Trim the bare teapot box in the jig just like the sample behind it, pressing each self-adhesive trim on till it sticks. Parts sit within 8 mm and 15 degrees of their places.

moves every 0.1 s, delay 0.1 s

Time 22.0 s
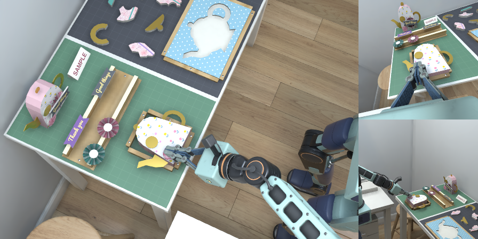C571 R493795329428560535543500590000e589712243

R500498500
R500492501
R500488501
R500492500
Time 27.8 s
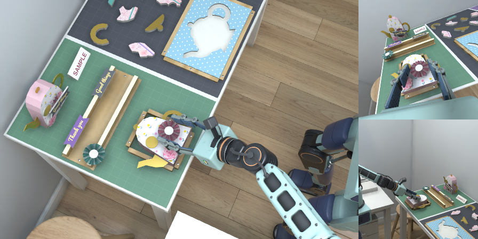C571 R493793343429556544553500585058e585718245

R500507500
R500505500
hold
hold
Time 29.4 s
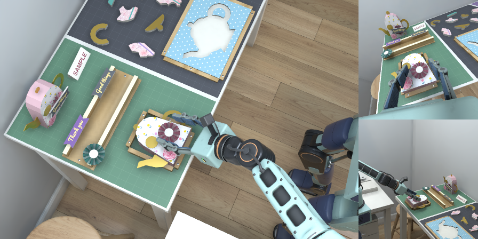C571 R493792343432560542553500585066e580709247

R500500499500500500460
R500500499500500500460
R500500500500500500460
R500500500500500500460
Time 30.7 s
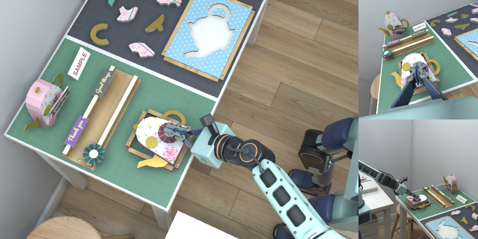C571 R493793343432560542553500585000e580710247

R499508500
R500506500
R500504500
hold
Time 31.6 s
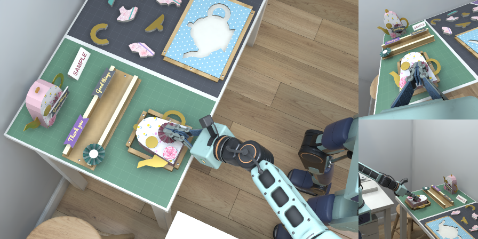C571 R492794343432560542553500585000e580711247

R500490500
R500495500
hold
hold
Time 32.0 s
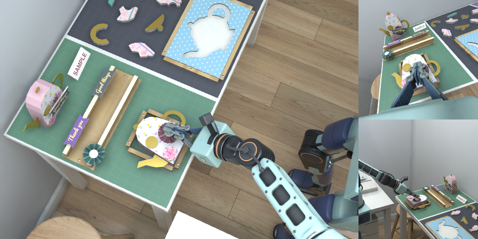C571 R492791343432561542553500585000e580708247

hold
R495496504500500500540
R489492508500499501540
R480493516501499501540
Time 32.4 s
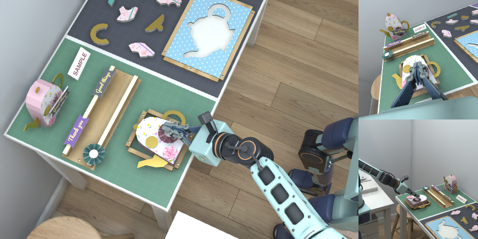C571 R490789345432560542552500585006e577707249

R472495522501498501540
R465497528501498501540
R462498530500497501540
R461499531501497502540
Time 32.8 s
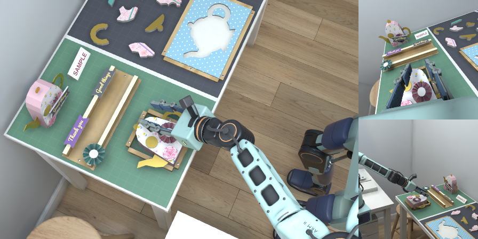C571 R476788356430559540550500587060e563709258

R462502531501498502540
R461503531501498502530
R461504531501497502500
R462506530501497502500
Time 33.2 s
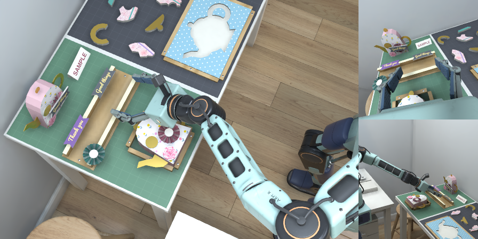C571 R459789370427557539546500589104e549715273

R463507529
R466508527500498502500
R471510523500498502500
R480510515501498501500
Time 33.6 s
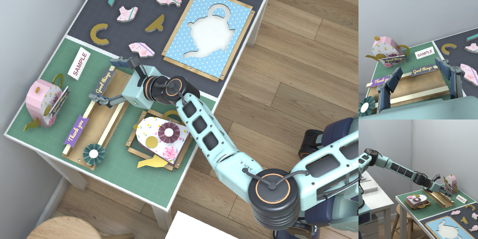C571 R444793382425555537544500590104e540720288

R488508508
R495506503500499501500
R498504501
hold
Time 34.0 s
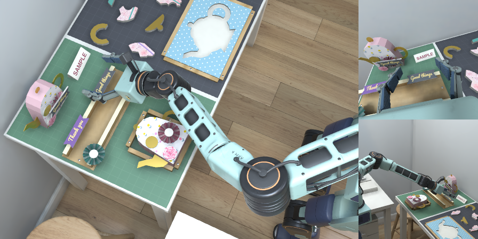C571 R441796384424554536543500590104e539723292

hold
hold
R500505500
R500510500
R500512500
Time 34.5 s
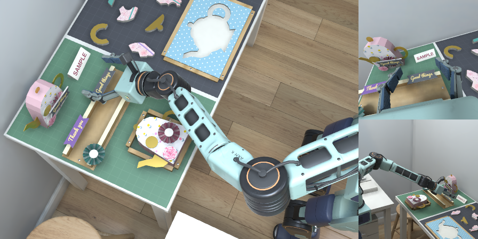C571 R441797384424554536543500590104e539725292

R500509500
R500507500
R500505500
hold
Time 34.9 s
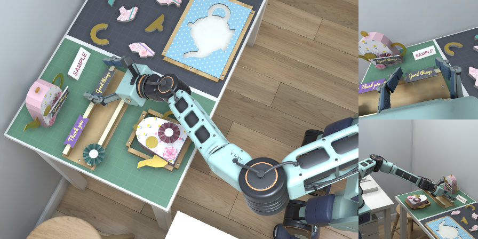C571 R441801384424554536543500590104e539728293

hold
hold
R500500500500500500488
hold
hold
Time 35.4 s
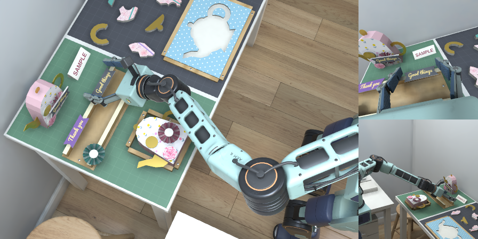C571 R441801384424554536543500590098e539728293

hold
hold
hold
R500500500500499500497
hold
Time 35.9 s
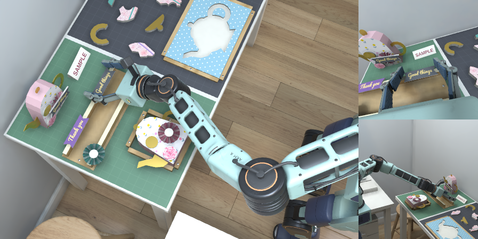C571 R441801384424554535542500591095e539728293

R500500501500500500500
hold
hold
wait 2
R502495499
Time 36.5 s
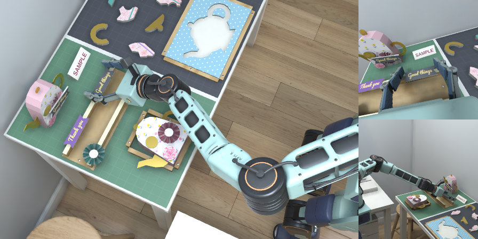C571 R441801384424554535542500591095e539728293

R504489496500501500500
R511484490500502500500
R520482483500503500500
R529482477500504500500
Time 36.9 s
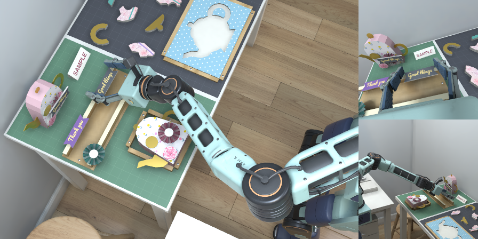C571 R446795380425554537544500590095e541723286

R534484472500504500500
R537488470500504500500
R538492469500505499500
R538494469500505499500
